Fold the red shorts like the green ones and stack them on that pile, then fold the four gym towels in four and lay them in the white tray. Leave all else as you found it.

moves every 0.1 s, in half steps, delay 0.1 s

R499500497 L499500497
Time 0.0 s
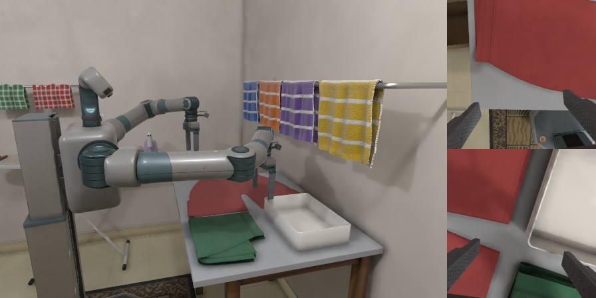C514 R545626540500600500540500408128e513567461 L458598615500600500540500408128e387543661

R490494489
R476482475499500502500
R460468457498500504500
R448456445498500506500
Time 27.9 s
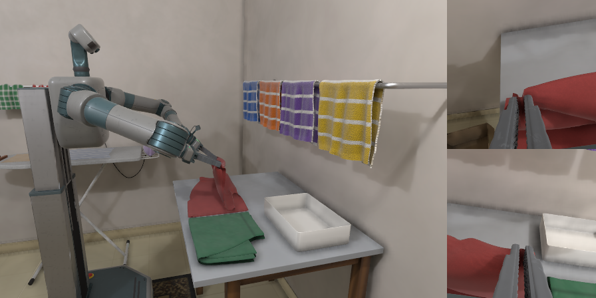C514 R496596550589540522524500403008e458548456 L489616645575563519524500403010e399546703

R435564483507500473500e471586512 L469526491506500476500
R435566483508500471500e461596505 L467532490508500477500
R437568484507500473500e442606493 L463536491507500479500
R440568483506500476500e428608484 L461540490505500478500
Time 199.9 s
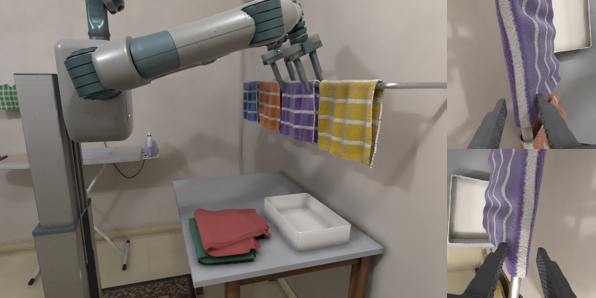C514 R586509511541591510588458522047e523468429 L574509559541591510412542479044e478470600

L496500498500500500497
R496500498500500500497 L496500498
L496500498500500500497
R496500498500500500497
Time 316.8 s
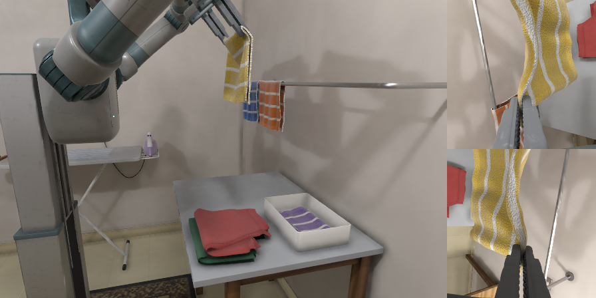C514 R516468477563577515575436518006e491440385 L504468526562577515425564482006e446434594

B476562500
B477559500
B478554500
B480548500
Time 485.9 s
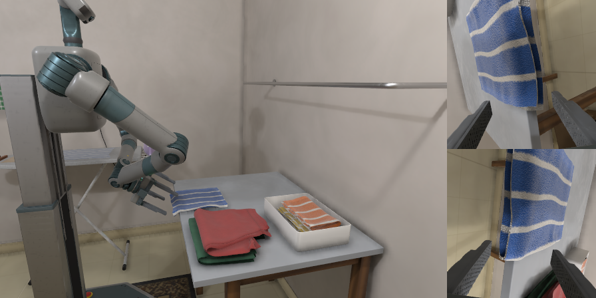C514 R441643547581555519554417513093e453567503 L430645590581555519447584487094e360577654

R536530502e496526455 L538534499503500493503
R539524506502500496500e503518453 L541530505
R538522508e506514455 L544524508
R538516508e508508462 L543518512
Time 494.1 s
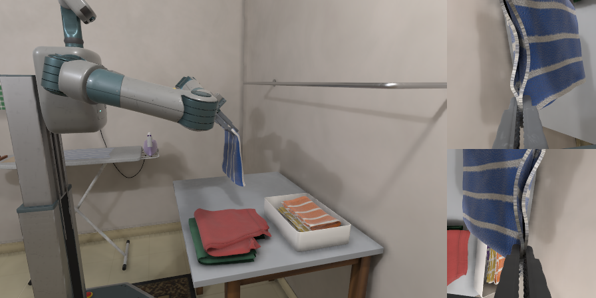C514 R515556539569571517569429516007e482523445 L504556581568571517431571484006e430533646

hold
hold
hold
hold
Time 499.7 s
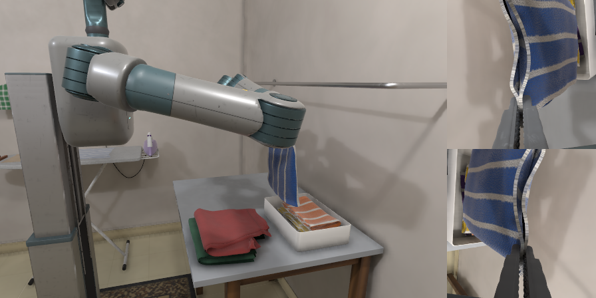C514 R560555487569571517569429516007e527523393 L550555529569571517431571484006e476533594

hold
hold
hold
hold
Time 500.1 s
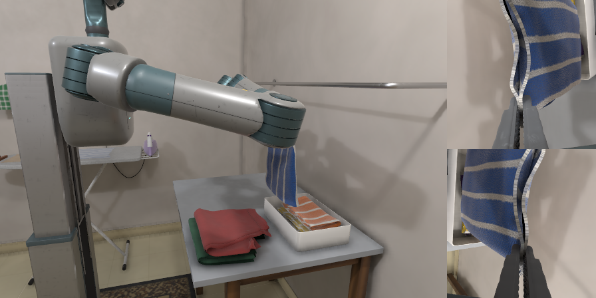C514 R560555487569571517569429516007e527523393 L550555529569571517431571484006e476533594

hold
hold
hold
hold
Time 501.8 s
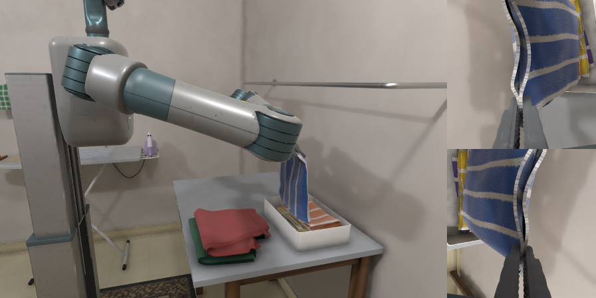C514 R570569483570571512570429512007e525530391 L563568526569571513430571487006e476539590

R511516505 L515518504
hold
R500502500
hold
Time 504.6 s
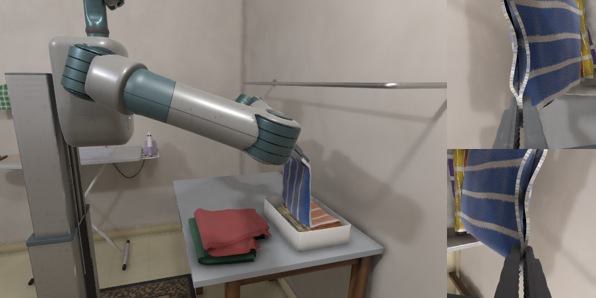C514 R574573484570571512570429512007e525531391 L567573527570571512430571488006e475540590

hold
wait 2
R498502499
R504502500 L503502499500496500500
R513502501500496500500 L506504501500490500500
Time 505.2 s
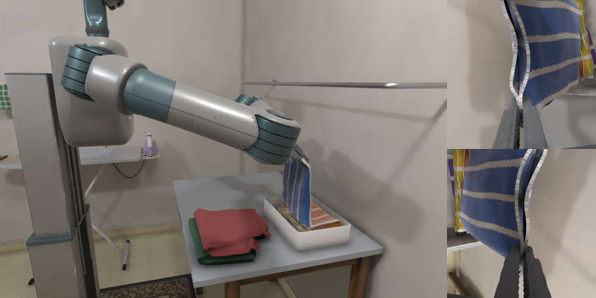C514 R574573484570571512570429512007e525531391 L567573527570571512430571488006e475540590

R521500502500492500500 L513508501500488500500
R527500503500490500500 L516510503501490498500
R528504506501492498500 L519514502501494498500
R529506508501494498500 L519516506502496496500
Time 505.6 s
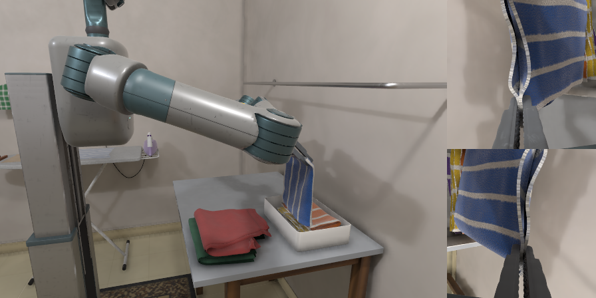C514 R578573485569571515569429515007e525531390 L570574527569570516431571484006e477541587

R529510508502496496500 L521516507
R529512508 L523514508
R527514507 L521512507501500498500
R527514507502500496500 L522510505
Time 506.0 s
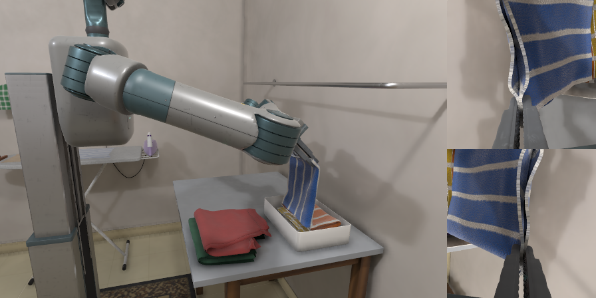C514 R584575486570570517568428516007e525531390 L574577529570569517433572483006e478542586

R524512506 L518508503500500496500
R517510505 L515506504
R512506503
L504500502
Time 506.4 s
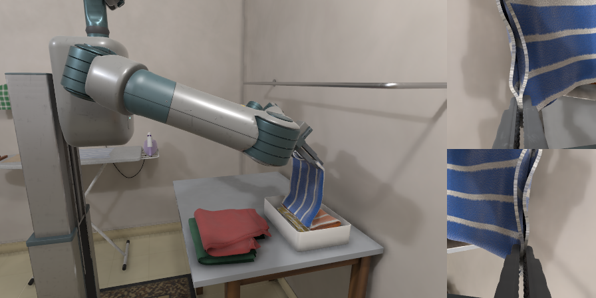C514 R588576487571569517567427516007e524532392 L577578529571568517434573483006e478543585

hold
hold
hold
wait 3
R504502502501502498500 L506502502
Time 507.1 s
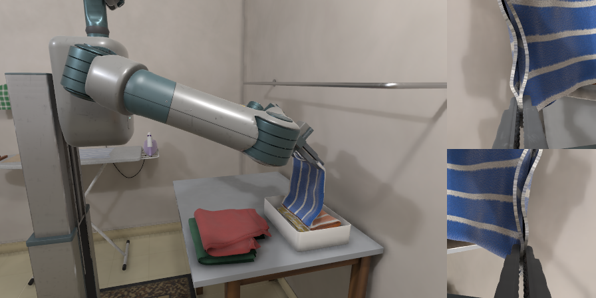C514 R589577487571568517567427516007e524532392 L578578529571568517434573483006e478543585

R509504504e504494511 L514502504501502498500
R517510505500502496500e504496515 L521500507501504498500
R521512507500504496500 L525500507
R523516508 L527504509501504498500
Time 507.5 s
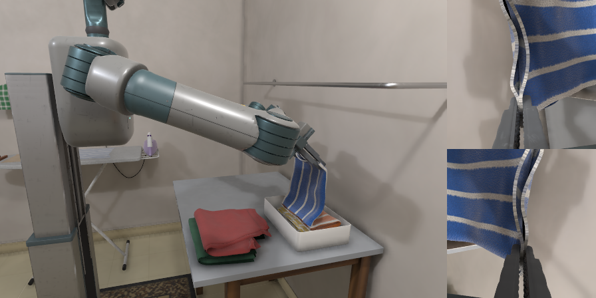C514 R590577487572568517566426515007e525532393 L580578530572568517434574484006e478542584

R523518508502502496500 L527510507502504496500
R524522506502500496500 L527518509
R524526506502500494500 L525526507502502494500
R522530505501500494500 L524532506502500494500
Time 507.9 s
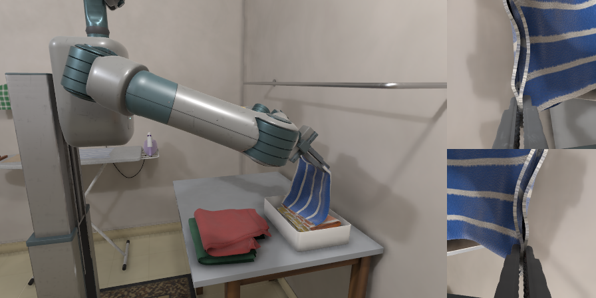C514 R595581489573566516565425514007e525534395 L586580531573566516435575486006e479542584

R519534506501500494500 L520536504502498494500
R519534506501498494500 L518538503501498494500
R517534505 L515538504501498494500
R516536503502498496500 L514540504
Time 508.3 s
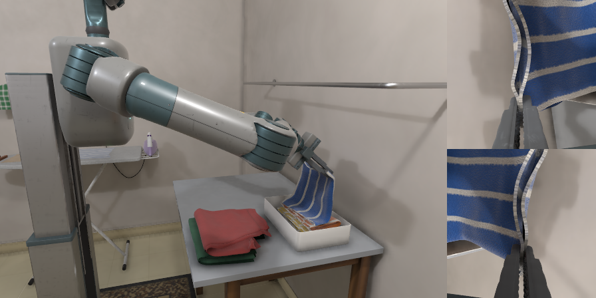C514 R599587490576563516562423514007e524537397 L590586532575564517437577486006e479545581

R514536504 L514540504501498498500e504508485
R514536504501498498500 L512538503
R514532504500498500500 L512534503
R510532502499498502500 L507534503499498502500
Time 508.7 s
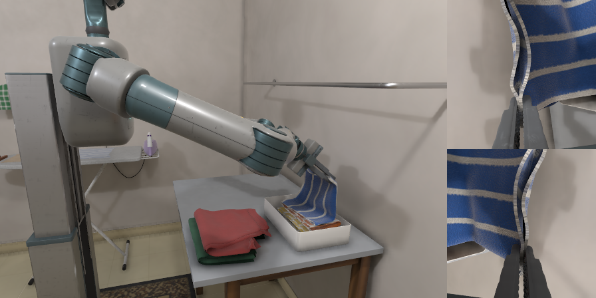C514 R602593491576563517561422514007e523540399 L593592533575563518438577486006e479548579

R508530501498500504500 L506532502498500504500
R504526502500500504500 L504528502
R502522501500500504500 L504524502500500504500
R500514500 L502516501
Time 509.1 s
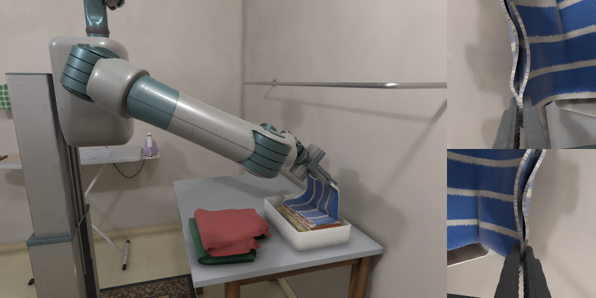C514 R604598491574564518563424515007e522542401 L594598533574565518437576485006e479549577

R500508500 L500508500
hold
hold
hold
R498508499499500502500 L496510498499500502500
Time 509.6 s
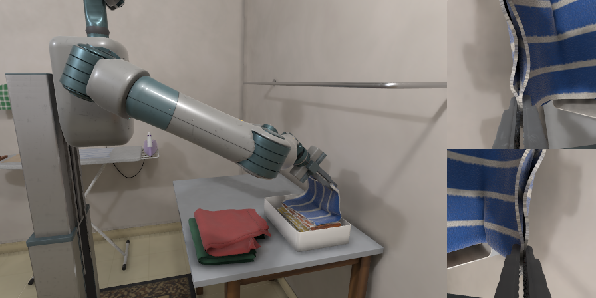C514 R604599491574565518563424515007e522542401 L594599533573566518436575485006e479549576

R499516497498500504500 L497518497498500504500
R499524497497498507500 L497526497498498506500
R499528497497498507500 L495530496497498507500
R499532497496498509500 L493534495496498509500
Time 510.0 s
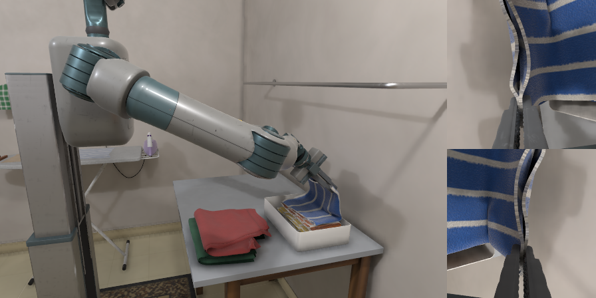C514 R604602491572567517565426516007e522543402 L594602533572567518434574484006e480550575

R494536498498498510500 L491538496496498509500
R492540499497498512500e503496514 L488540497495498511500
R488540497497498512500 L484540497497498512500
R483540495495498511500 L478538495497498512500
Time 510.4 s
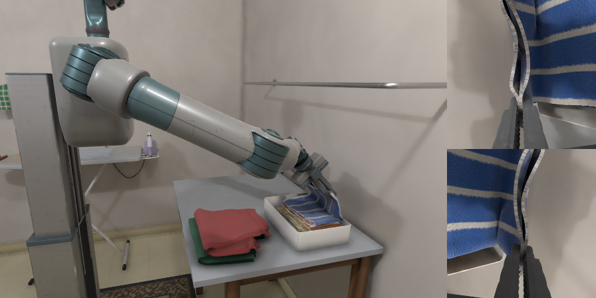C514 R604608490567572517570430518007e522543403 L593609533567572517430569482006e480552573

R476540494495496511500 L473540493498498510500
R470538494498496510500 L468538493498498510500
R468536493499498508500 L466538492497498507500
R466534492 L465534491498498506500
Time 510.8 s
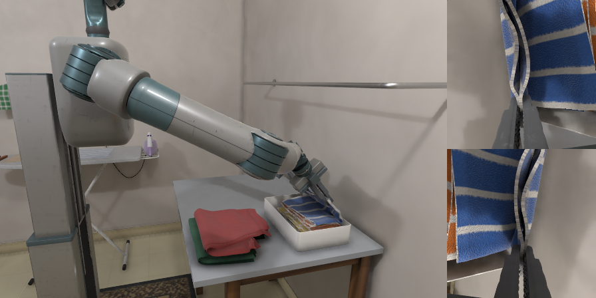C514 R601614490563576517573435520007e522544404 L590614532563576517427565480006e479554572

R466532492498498504500 L465534491498498504500
R466530492 L465530491
R469528491499498502500 L465530491499498502500
R469526491 L468526493e490510502
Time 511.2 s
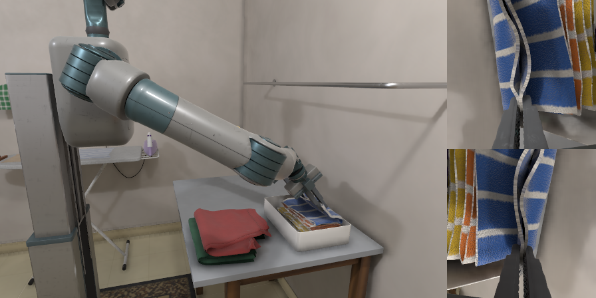C514 R595620488561577517574437521007e520547402 L583621530561577516425563479006e477557572

R471524492 L468524493500498500500e490508502
R471522492501500498500 L471522492
R475520493 L472520494
R476518494 L476518494501500498500
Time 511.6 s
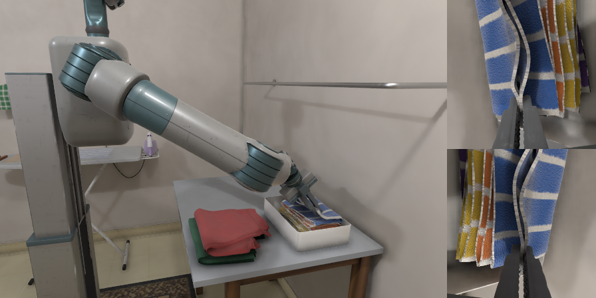C514 R591624487561577517574437521007e518549400 L578625529561577517426563478006e474559573

R480514496501498498500 L478516495
R486510496
hold
hold
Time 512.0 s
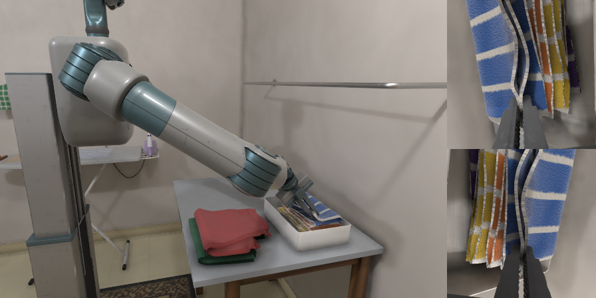C514 R588626486562577518574436522007e517552398 L575627528562577517426564479006e472561574

hold
R498500499500502500500 L500498500
R498498499500504500512 L504496502500502500512
R499496502500506500500 L506492501501504498500
R499496502500506500509 L510492502501506498515
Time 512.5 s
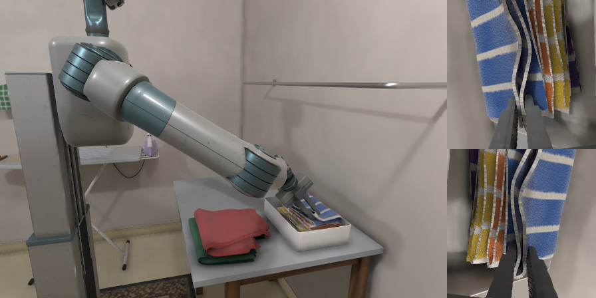C514 R588626486562577517574436521017e517552398 L576627528562577517426564479011e472561574

R501496503 L510492502
R500494500500504500503 L507492503500504500500
R494488499 L497486501
R486478496500502500503 L487478499500502500506
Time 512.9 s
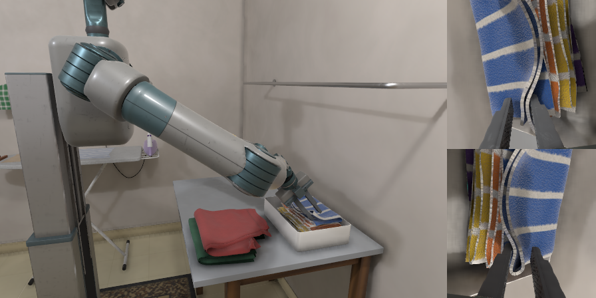C514 R588625487562577515574436519029e517552399 L578625529562577516426564481026e473560574

R480470496 L480468496
R476464494 L476464494
R473460493 L475460493
R471456492500500500507 L471458492500500500506
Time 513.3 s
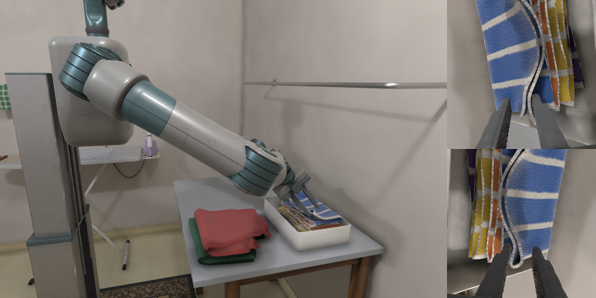C514 R585620486562577515575436518032e517551397 L575620528563576515426564482032e472559577

R467456490e510476482 L466456492
R463456491500500500507 L463456491500500500508
R455460487499500502500 L456456490
R450460485499500502508 L448460489499500502508
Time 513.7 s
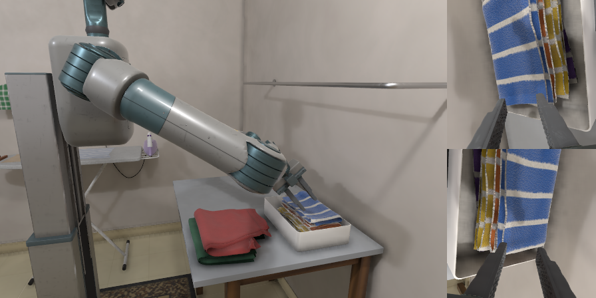C514 R580613485562577515575436518046e518548393 L570613527563576515426564482046e471557580

R446460483 L444460489
R444460483499500502512 L441462490500500504512e498484521
R445458485 L444458489e500482520
R448456484499500502513 L447456492501500503513e500482520
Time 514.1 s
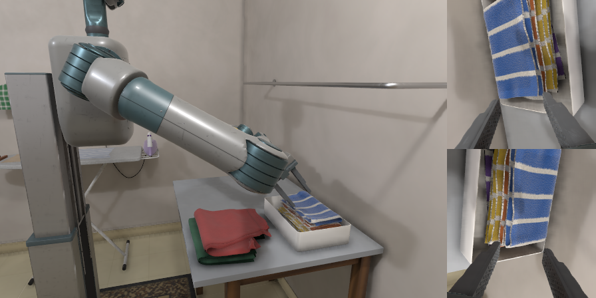C514 R570605482562577515575437518066e518546388 L560605525562577515425564482066e469556584

R452454484 L450452496e498484519
R454452487499500502512 L451450498500500500512e499482517
R454450487 L452448499
R455450487498500499512 L452450499500500500512
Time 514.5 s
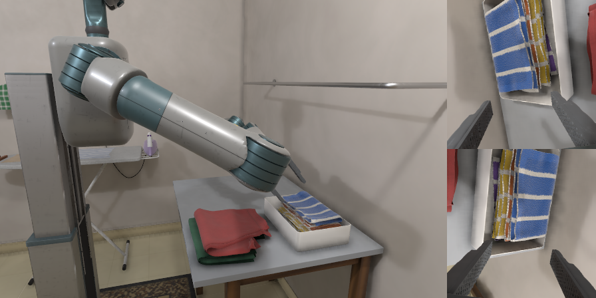C514 R562597480561578515576437519091e518543385 L552597524561578515425563482091e469554587

R455452487 L453454497
R457456488500502500510 L453458497500500500510
R457460488500500500500 L455462498
R460464487501500498509 L457464499501498498508
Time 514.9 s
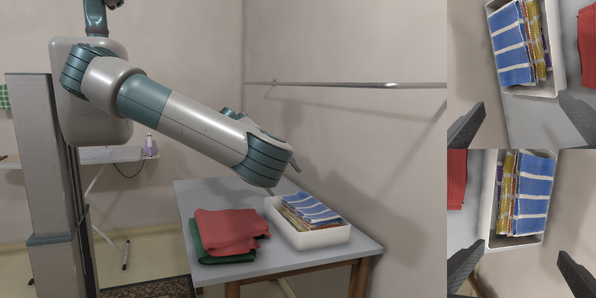C514 R555589478561578515576437518113e519540383 L544589524562577514425563482113e468551590

R460466487e506482496 L459466500
R464470489501500498506e507480499 L461468499501498498507
R467472490e506484502 L466472498
R471478492e506486502 L470478498
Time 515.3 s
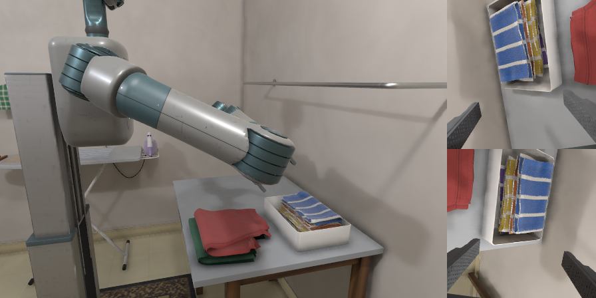C514 R549583476562577515575436518128e520538382 L537583524562577515426564481128e468550592

R481486494e503492503 L478486499
hold
hold
hold
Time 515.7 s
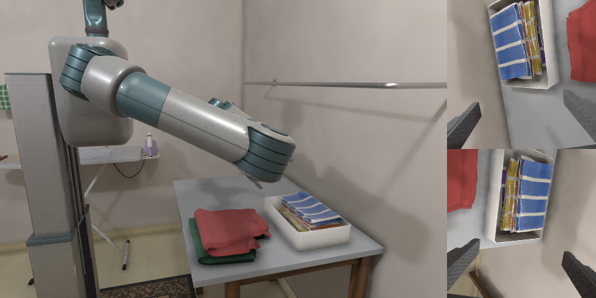C514 R546580475562577515575436518128e520537382 L534580524562577515426564481128e468550592

hold
hold
hold
hold
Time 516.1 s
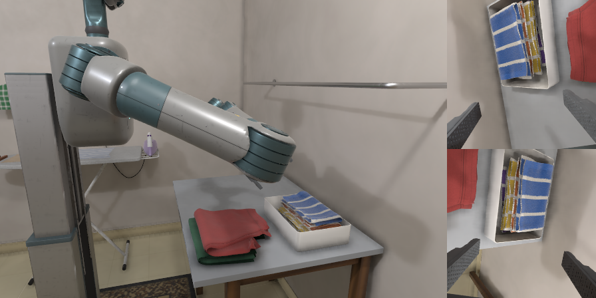C514 R546580475562577515575436518128e520537382 L534580524562577515426564481128e468550592

hold
hold
hold
hold
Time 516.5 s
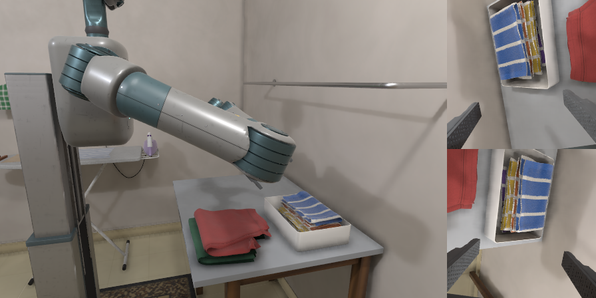C514 R546580475562577515575436518128e520537382 L534580524562577515426564481128e468550592

done
